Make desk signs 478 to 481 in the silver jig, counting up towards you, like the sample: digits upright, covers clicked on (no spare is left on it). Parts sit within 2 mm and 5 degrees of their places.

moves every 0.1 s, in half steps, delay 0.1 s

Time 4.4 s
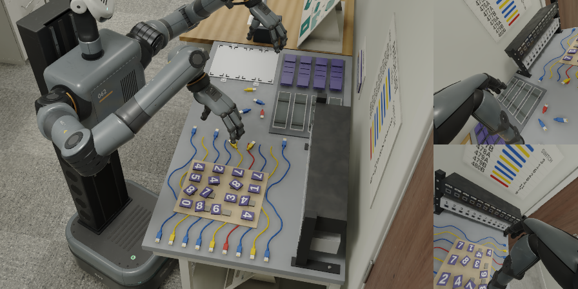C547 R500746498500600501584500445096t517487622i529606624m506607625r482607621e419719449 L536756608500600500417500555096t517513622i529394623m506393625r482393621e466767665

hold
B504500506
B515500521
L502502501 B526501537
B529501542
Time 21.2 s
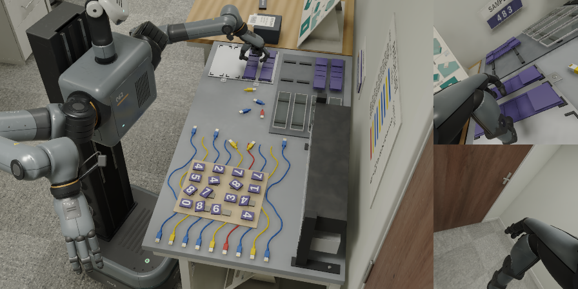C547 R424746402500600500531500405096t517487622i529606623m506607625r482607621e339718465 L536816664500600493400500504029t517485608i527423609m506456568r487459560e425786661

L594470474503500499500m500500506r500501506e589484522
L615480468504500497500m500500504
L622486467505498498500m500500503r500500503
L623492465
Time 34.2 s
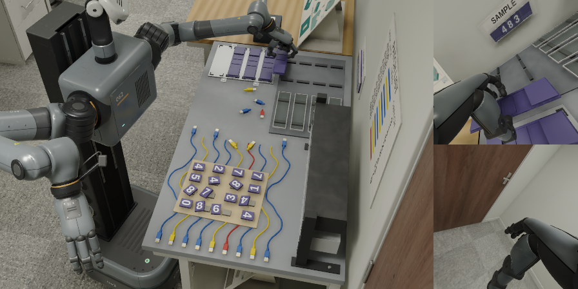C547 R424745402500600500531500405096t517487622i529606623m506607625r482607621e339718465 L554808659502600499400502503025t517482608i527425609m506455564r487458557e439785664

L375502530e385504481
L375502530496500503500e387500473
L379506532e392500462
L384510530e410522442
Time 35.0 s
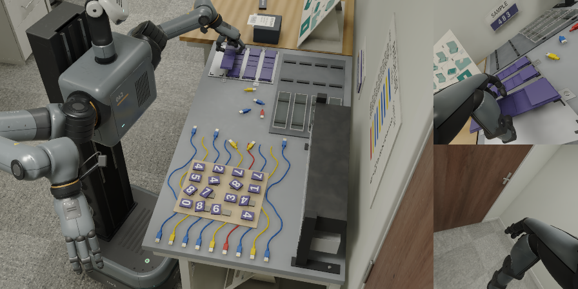C547 R424746402500600500531500405096t517487622i529606623m506607625r482607621e339718466 L505812671501600498400501503025t517482608i527425609m506455564r487458557e401792643

L475538506
L489530504
L497516501
hold
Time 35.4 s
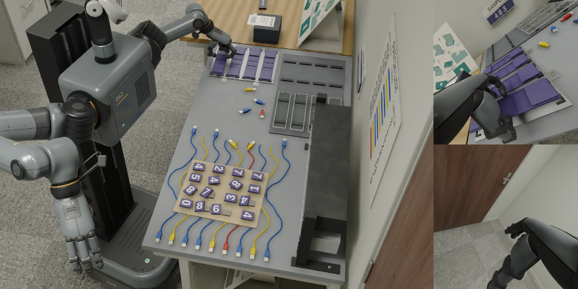C547 R424746402500600500531500405096t517487622i529606623m506607625r482607621e339718466 L500819672500600498400500503025t517482608i527425609m506455564r487458557e398793639

L500500500
hold
L500500500498500499500
L499502502492500498500
L499504502488500497500
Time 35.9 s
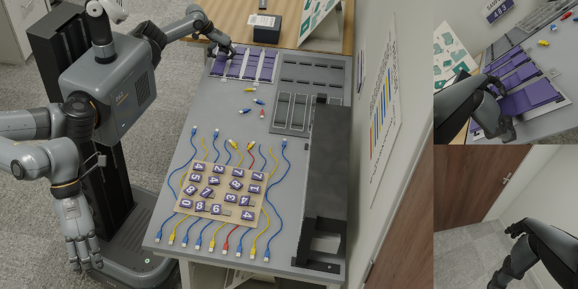C547 R424746402500600500531500405096t517487622i529606623m506607625r482607621e339718466 L500820672500600497400500503025t517482608i527425609m506455564r487458557e398793639

L499504502492500498500
L500504500496500498500
L501506498
R501500498 L500508500
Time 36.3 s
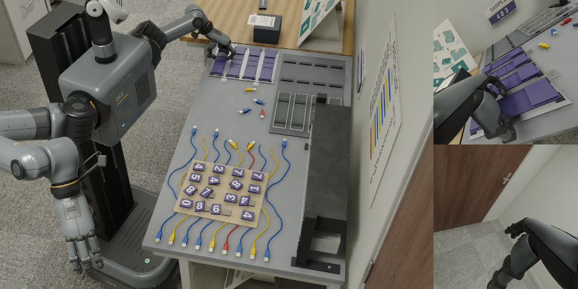C547 R424746402500600500531500405096t517487622i529606623m506607625r482607621e339718466 L500821672502600491400502503025t517482608i527425609m506455564r487458557e399794639

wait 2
Lt502493499i499507498r500499500
hold
Lt502495499i500505498
Lt501498500i500502500
L500500500t500501500i500499500r500501500
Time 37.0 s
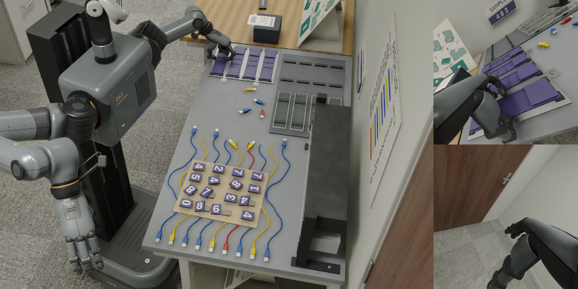C547 R424746402500600500531500405096t517487622i529606623m506607625r482607621e339718465 L500822672502600491400502503025t517482608i527425609m506455564r486457557e399794639

L500498500t500502500i500498500
L500496500i500497500
L500494500t500503500m500501504r500501504
L500490500m500500506r500502506
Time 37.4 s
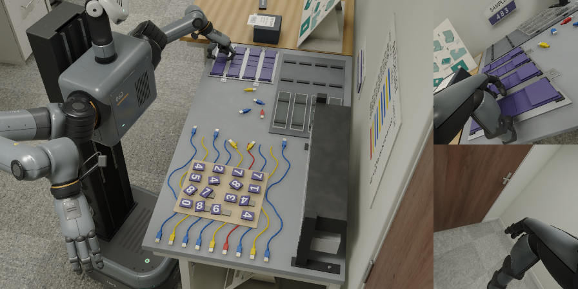C547 R424746402500600500531500405096t517487622i529606623m506607625r482607621e339718465 L500821672502600491400502503028t517484608i527423609m506455564r487458557e399794639

L500488500m500500506r500502506
L500490500m500500506r500501505
L500494500m500500505r500500504
hold
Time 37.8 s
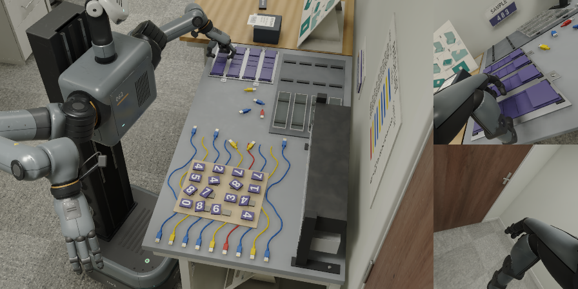C547 R424746402500600500531500405096t517487622i529606623m506607625r482607621e339718465 L500819672502600491400502503030t517485608i527422609m506456571r487460564e399793639

hold
L500498500m500500501
R500494500 L500494500
R500482500e501486498 L500484500e500484500
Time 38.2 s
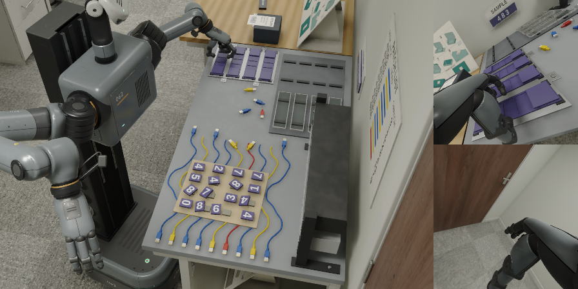C547 R424745402500600500531500405096t517487622i529606623m506607625r482607621e339717465 L500818672502600491400502503030t517485608i527422609m506456575r487460566e399793640

R500470500e498470499 L500470500e500468500
R500462500e500460500 L500460500e500460500
R500454500e501460498 L500454500e501458503
R500448500e501458498 L500450500e501456503
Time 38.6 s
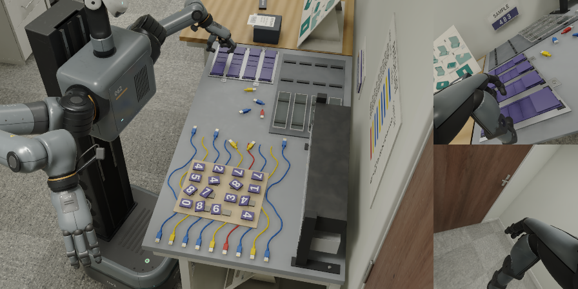C547 R424736402500600500531500405096t517487622i529606623m506607625r482607621e339710465 L500809672502600491400502503030t517485608i527422609m506456575r487460566e399785640

R500452500e501458498 L500452500e501456503
R500458500e500458500 L500456500e502458501
R500460500e500458500 L500460500e500460500
R500462500e499460502 L500464500e500460500
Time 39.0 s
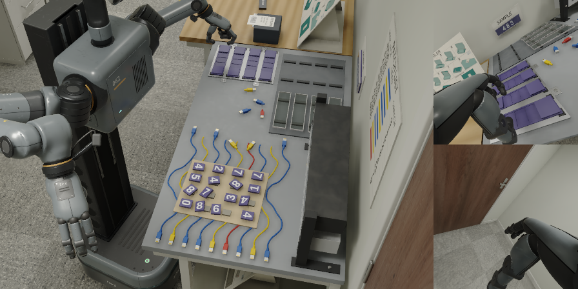C547 R424727402500600500531500405096t517487622i529606623m506607625r482607621e339703465 L500801672502600491400502503030t517485608i527422609m506456575r487460566e399778640

R500462500e500460500 L500462500e500460500
R500460500e500460500 L500460500e500460500
R500460500e500460500 L500460500e500460500
R500462500e500460500 L500460500e500460500
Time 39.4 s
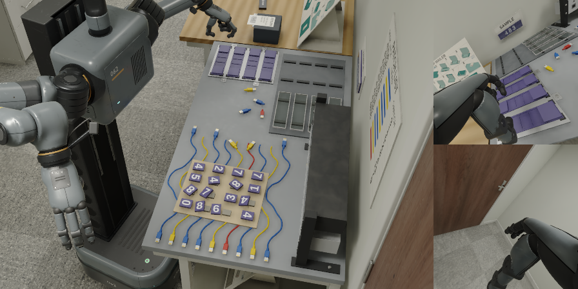C547 R424718402500600500531500405096t517487622i529606623m506607625r482607621e340692465 L500791672502600491400502503030t517485608i527422609m506456575r487460566e399767640

R500460500e500460500 L500460500e500460500
R500460500e500460500 L500460500e500460500
R500462500e500462500 L500462500e500462500
R500462500e500462500 L500462500e500462500
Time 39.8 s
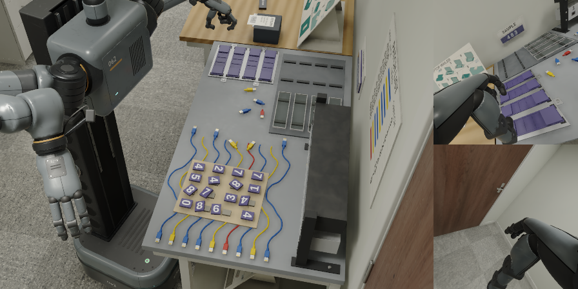C547 R424709402500600500531500405096t517487622i529606623m506607625r482607621e340683465 L500782672502600491400502503030t517485608i527422609m506456575r487460566e399758640

R500466500e499462502 L500468500e501464498
R500474500e496462503 L500476500e500466496
R500488500e496478503 L500488500e500478496
L500496500e501494498
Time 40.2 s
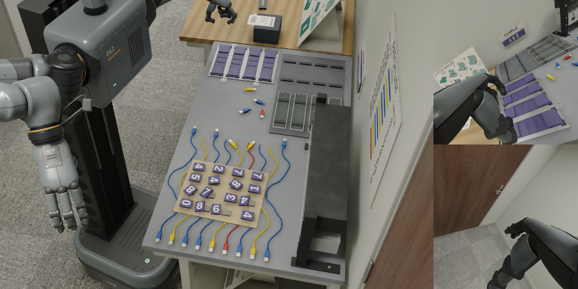C547 R424703402500600500531500405096t517487622i529606623m506607625r482607621e339675465 L500777672502600491400502503030t517485608i527422609m506456575r487460566e399751639

hold
hold
hold
L512498488500502500500t501497500i500503500
L527500475502506501500t501495500i500505500
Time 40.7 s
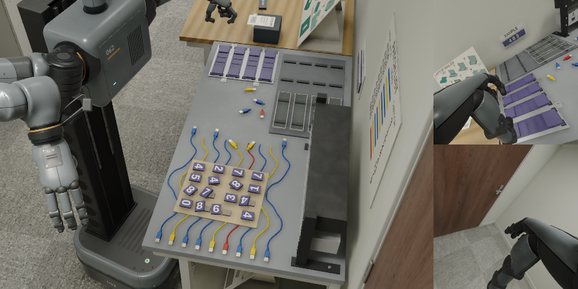C547 R424703402500600500531500405096t517487622i529606623m506607625r482607621e339676465 L500777672502600491400502503030t517485608i527422609m506456575r487460566e399751640

L546500460504514500500t500495500
L560500447505522498500t500499499i500502499
L573500430508532497500t500497499i500504498m500500498r500500498
L581498417510540498500t500502500i500501500m500501500r500500501
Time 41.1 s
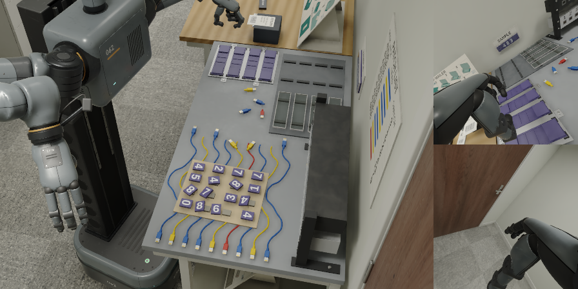C547 R424703402500600500531500405096t517487622i529606623m506607625r482607621e339676465 L511777662502600494401502517023t517481607i526427609m506456575r487460566e407753645

L582498410511542496500t500499500i500502500m500500499r500499500
L580500405509542495500i500499501m500500501r500500501
L577500401508542493500t500499500
L573498397508540493500
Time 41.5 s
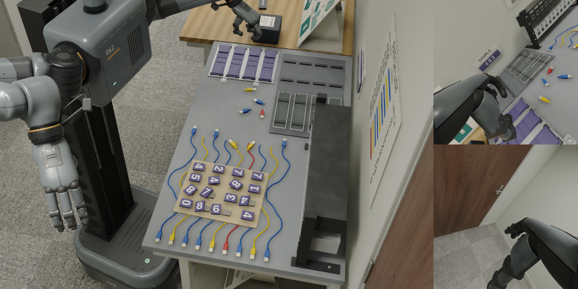C547 R424703402500600500531500405096t517487622i529606623m506607625r482607621e339676465 L529777642503600501412502547021t517480607i526428609m506456574r487460566e424754652

L566498392508540493500
L562498392506538492500
L555498389503536493500
L547500385503536493500
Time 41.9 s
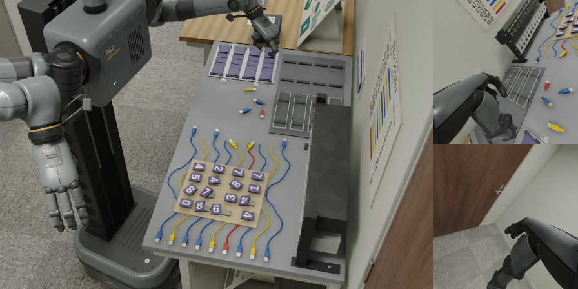C547 R424703402500600500531500405096t517487622i529606623m506607625r482607621e339676465 L543777618509599505430503571021t517480607i526428609m506456575r487460567e444754655

L540500382504534491500e579508482
L531500382502532492500e574510475
L522500378502532492500e571508471
L517500375502530492500
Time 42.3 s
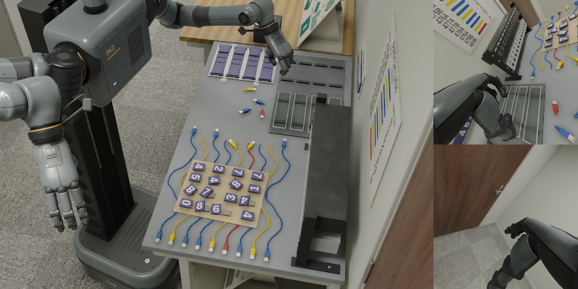C547 R424703402500600500531500405096t517487622i529606623m506607625r482607621e339676465 L552777592516599505451503587021t517480607i526428609m506456575r487460567e461756650

L506502375502528492500
L496504377499526493500
L487506377499524493500
L481508376499524493500
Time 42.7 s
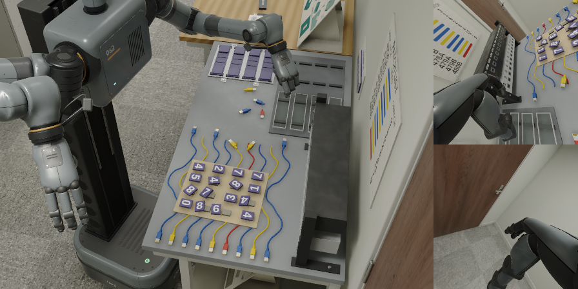C547 R424703402500600500531500405096t517487622i529606623m506607625r482607621e339676465 L553778565522597503470504595021t517480607i526428609m506456575r487460567e474757641

L472510376498522495500e535520439
L465514382500520496500
L458516383498520495500
L454518386498518495500
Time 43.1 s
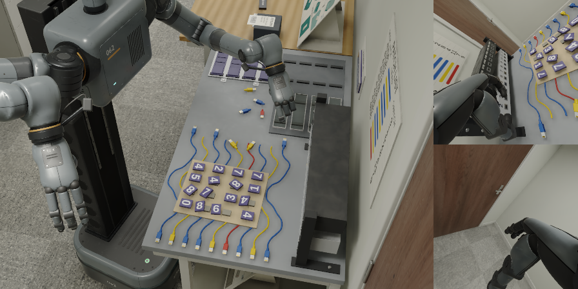C547 R424703402500600500531500405096t517487622i529606623m506607625r482607621e339676465 L547780541526597500485504599021t517480607i526428609m506456575r487460567e481760631

L448522389500516496500
L444526394499514497500
L439532399497514496500e494522438
L437540400497514496500e488522437
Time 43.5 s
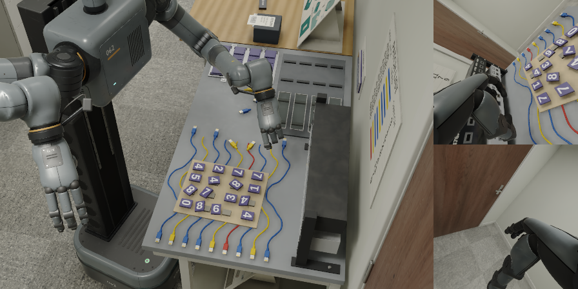C547 R424703402500600500531500405096t517487622i529606623m506607625r482607621e339676465 L535786514528596496499504600021t517480607i526428609m506456575r487460567e484765613

L439548409499512497500e485520442
L441558419499510497500
L450564437497510496500
L462566454497508496500
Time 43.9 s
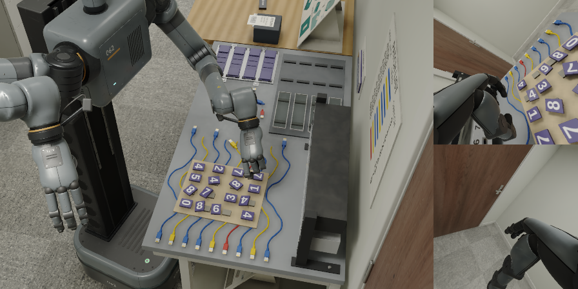C547 R424703402500600500531500405096t517487622i529606623m506607625r482607621e339676465 L523796496530595494507504600021t517480607i526428609m506456575r487460567e481768604

L474566470498506499500
L485558484498504499500
L494546495
L498532499
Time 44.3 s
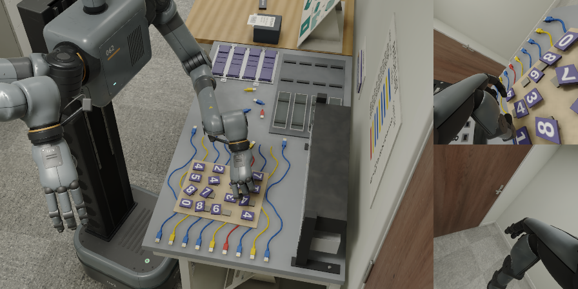C547 R424703402500600500531500405096t517487622i529606623m506607625r482607621e339676465 L517809488531595491512505599021t517480607i526428609m506456575r487460567e478770599

L500516500500500500500
hold
L499500502
hold
hold
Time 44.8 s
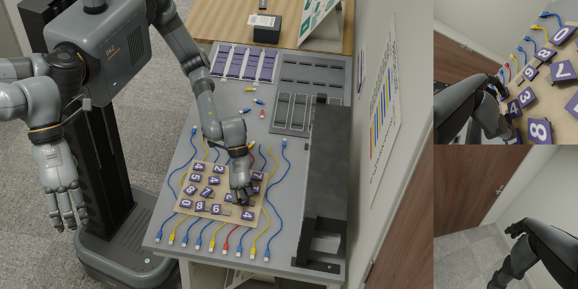C547 R424703402500600500531500405096t517487622i529606623m506607625r482607621e339676465 L516814488531595491512505599021t517480607i526428609m506456575r487460567e477770599

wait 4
L500502500
L502506501
L503510499
L503512499
L503510499
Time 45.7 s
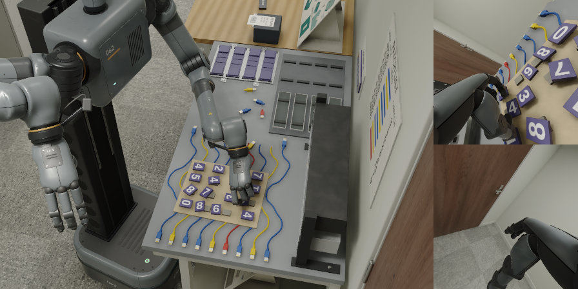C547 R424703402500600500531500405096t517487622i529606623m506607625r482607621e339676465 L517815488531595491512505599021t517480607i526428609m506456575r487460567e477770599

L503510499
L503510499497500501500
L503510499
L503510499
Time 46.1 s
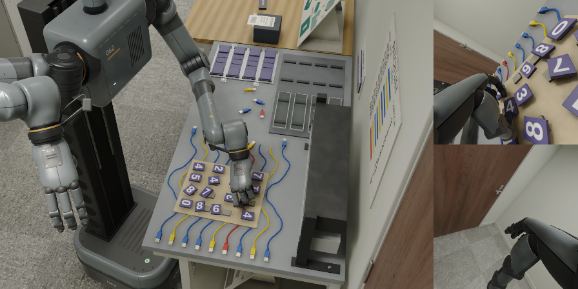C547 R424703402500600500531500405096t517487622i529606623m506607625r482607621e339676465 L517818487531595490512506599021t517480607i526428609m506456575r487460567e476771598

L501510498
L503510499
hold
hold
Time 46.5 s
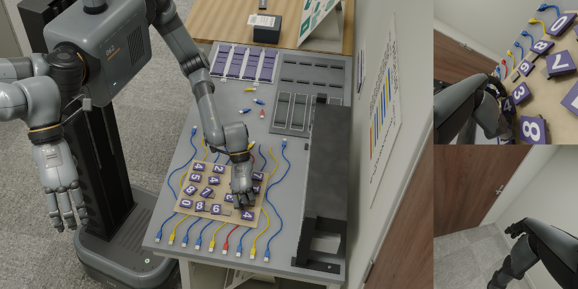C547 R424703402500600500531500405096t517487622i529606623m506607625r482607621e339676465 L518820487531595490512506599021t517480607i526428609m506456575r487460567e476771598

hold
L500500500502498501500t500495500i500505500
L501502498
Lt500499500i500502500
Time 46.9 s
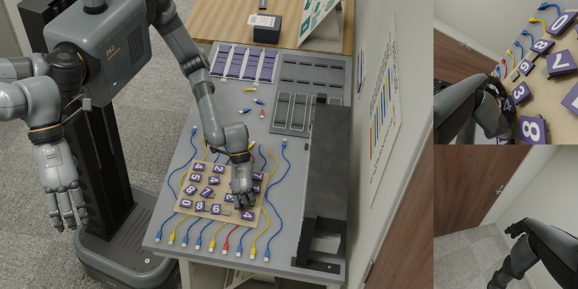C547 R424703402500600500531500405096t517487622i529606623m506607625r482607621e339676465 L518820487530595491511506599019t517478608i526430609m506456575r487460567e476771597

Lt500499500i500502499m500500499
Lt501497499i500503498m500500497r500500498
L502498501r500500497
L501484503500498500500t501496499i500504499m500500497r500500497
L503468508t500496499m500500497r500500497
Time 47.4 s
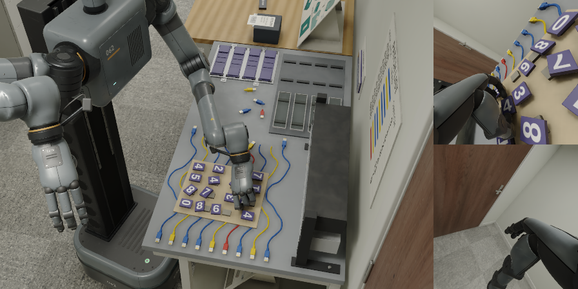C547 R424703402500600500531500405096t517487622i529606623m506607625r482607621e339676465 L518819487530595492511505599018t517478608i526430609m506456572r487460564e476770597

L506456529499492502500t500495499m500500497r500500497
R499498502 L510456558500484504500t500494499i499506498m500500497r500500497
L516464587502478505500
L519476606502472505500t501493498i499507497m500500497r500499497
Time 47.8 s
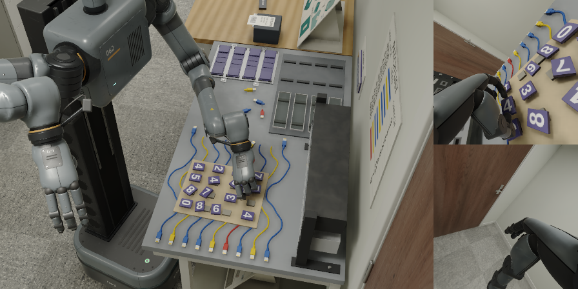C547 R424703402500600500531500405096t517487622i529606623m506607625r482607621e339676465 L519811494530595493504506600018t517478608i526430609m506456569r487460561e476771603

L521486616500470504500
L523492621499468506500m500500497r500499498e449500576
L522498623501468507500
L522500623501468507500m500499498r500499499
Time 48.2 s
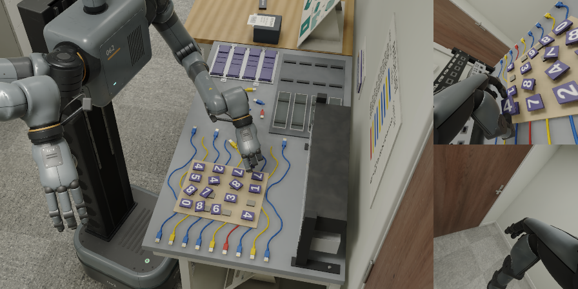C547 R424703402500600500531500405096t517487622i529606623m506607625r482607621e339676465 L524807519526597499481506598018t517478608i526430609m506456565r487459558e467771620

L524500624502468505500
L522502623500468504500
L522502623499468506500
L522500623499468506500
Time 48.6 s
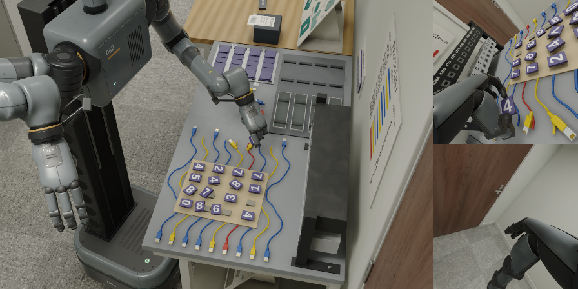C547 R424703402500600500531500405096t517487622i529606623m506607625r482607621e339676465 L529807549520598505456505589019t517478608i526430609m506455564r487458557e452767639

L523500621499468506500e449478542
L523502621497468505500e450478536
L523500621498470504500e455476534
L522500623500470504500e460474530
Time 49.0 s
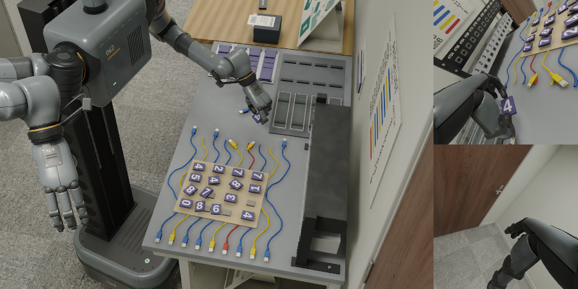C547 R424703402500600500531500405096t517487622i529606623m506607625r482607621e339676465 L534807576514599507435504576019t517478608i526430609m506455564r487458557e441761648

L523500621497468505500
L523500621497468505500
L522500623498468504500
L520500622496468503500
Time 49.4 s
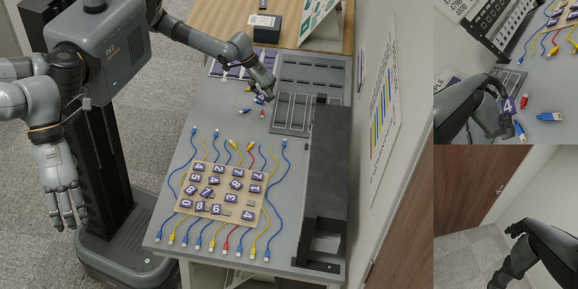C547 R424703402500600500531500405096t517487622i529606623m506607625r482607621e339676465 L539807603508599508419502558019t517478608i526430609m506455564r487458557e435756653

L521500625496468505500
L522500623496468503500
L522500623496468503500
L520500622496470503500
